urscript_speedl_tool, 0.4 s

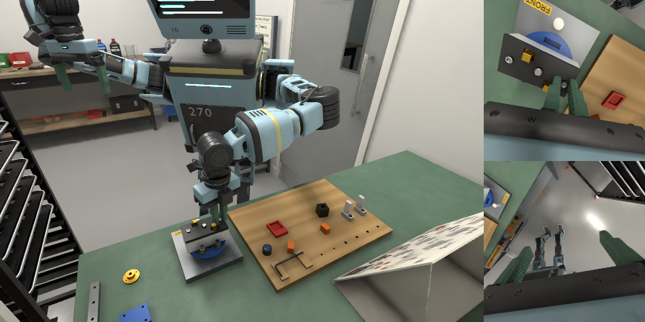R -428 194 693, 0 100 0, -98 0 19, 110. L -62 488 495, 0 100 0, 79 0 62, 14. Base. Camera 603, 0 53 85, 100 0 0

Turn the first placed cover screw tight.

speedl(in_tool([0.000, 0.000, 0.000, 0.00, 0.00, 0.00]), a=5) # right
rq_move(0) # right
speedl(in_tool([0.000, 0.000, 0.000, 0.00, 0.00, -0.01]), a=5) # left
rq_move(255) # left
set_base([0.000, 0.000, 0.000])
